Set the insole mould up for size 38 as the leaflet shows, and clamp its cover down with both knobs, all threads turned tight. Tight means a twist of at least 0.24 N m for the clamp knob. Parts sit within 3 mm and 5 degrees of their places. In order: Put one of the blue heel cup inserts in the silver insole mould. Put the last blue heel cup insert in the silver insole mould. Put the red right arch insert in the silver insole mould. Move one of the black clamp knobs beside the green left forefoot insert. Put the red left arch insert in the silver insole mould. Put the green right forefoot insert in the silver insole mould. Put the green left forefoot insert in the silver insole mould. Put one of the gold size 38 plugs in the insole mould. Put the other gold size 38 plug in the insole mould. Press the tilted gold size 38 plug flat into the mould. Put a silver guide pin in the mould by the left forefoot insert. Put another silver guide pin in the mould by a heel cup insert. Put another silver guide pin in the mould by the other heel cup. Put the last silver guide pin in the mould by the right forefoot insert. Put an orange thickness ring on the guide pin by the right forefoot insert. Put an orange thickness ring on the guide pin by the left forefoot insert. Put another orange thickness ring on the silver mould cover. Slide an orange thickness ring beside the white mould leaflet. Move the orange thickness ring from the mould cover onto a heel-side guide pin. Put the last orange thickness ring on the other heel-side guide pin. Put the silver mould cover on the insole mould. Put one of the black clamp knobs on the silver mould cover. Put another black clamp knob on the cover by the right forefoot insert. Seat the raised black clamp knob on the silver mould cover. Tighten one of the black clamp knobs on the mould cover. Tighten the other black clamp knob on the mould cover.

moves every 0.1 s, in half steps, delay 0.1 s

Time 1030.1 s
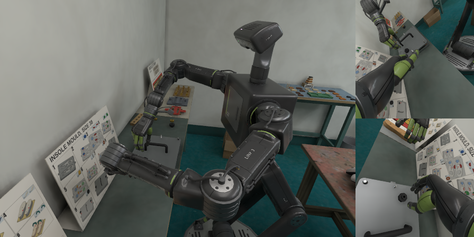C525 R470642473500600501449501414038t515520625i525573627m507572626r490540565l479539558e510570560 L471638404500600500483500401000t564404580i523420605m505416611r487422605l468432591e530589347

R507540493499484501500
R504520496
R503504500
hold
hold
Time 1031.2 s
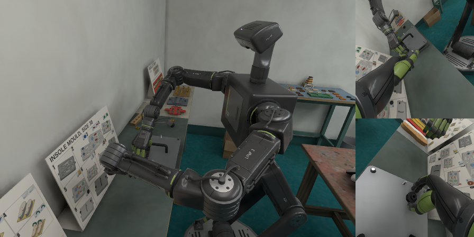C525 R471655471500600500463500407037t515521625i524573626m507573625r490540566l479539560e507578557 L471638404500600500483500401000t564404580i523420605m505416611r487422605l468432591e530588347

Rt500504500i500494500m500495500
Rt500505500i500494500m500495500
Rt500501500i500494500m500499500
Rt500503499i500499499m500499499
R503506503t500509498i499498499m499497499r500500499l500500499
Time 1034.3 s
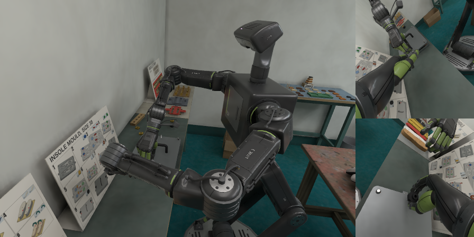C525 R478651459500600500461500408027t515524624i524565626m506567625r490543557l478542552e503575550 L471638404500600500483500401000t564404580i523420605m505416611r487422605l468432591e530588347

R501510501
R501510501
R504510502
R503510503t501510498i500496499r500500499l500500499
Rt501511498i500495499m500494499
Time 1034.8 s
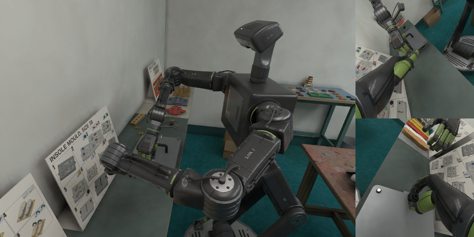C525 R478653459500600500461500408027t515524624i523565625m506567625r490543557l478542552e503577549 L472638404500600500483500401000t564404580i523420605m505416611r487422605l468432591e530588347

R503506503t500512498r500500499
Rm500494498
hold
hold
hold
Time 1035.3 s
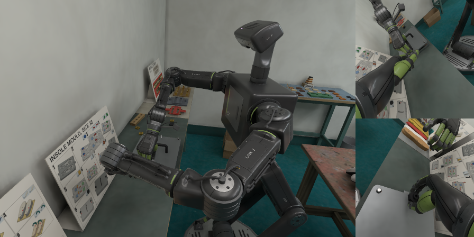C525 R478653459500600500461500408026t515524624i524564625m506566625r490543556l478542551e503577549 L472638404500600500483500401000t564404580i523420605m505416611r487422605l468432591e530588347

R503492503
R503478503
R501470501t500510498
R501474501t500508498i499497499m501495499
hold
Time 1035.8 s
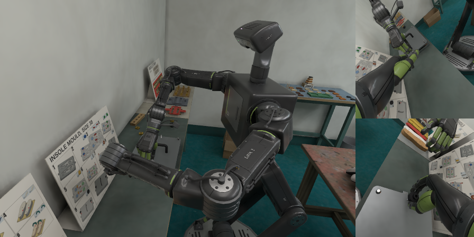C525 R478650459500600500461500408026t515524625i524565625m506567625r490543556l478542551e504576550 L471638404500600500483500401000t564404580i523420605m505416611r487422605l468432591e530588347

hold
hold
hold
hold
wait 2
R506502503494500505500
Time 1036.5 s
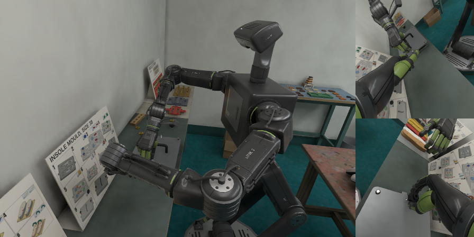C525 R478649459500600500461500408027t515524624i524565625m507567625r490543556l478542551e504575550 L471638404500600500483500401000t564404580i523420605m505416611r487422605l468432591e530588347

R508506503489500512500
R506506503491500511500
R503502500496500504500
R501504501
R503506500
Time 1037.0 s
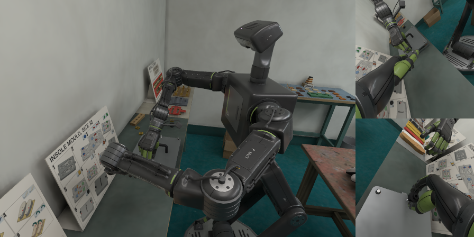C525 R479650459494600495461493408027t515524624i524565625m507567625r490543556l478542551e505578553 L472638404500600500483500401000t564404580i523420605m505416611r487422605l468432591e530588347

R503508500
R501508501
R501510501
R501510501e496500493
R503510500
